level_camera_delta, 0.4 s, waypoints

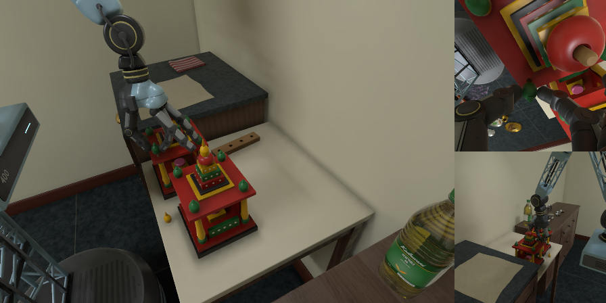R -230 406 545, 3 98 -19, 100 -5 -8, 20, tips 0 -24 176, 30 108 169, 0 20 178, -30 111 168. Base. Camera 1364, -4 63 77, 100 7 0

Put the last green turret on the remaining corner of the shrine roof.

R500512499500500500485t500503499i500501499m500496499r500504497 B500500500
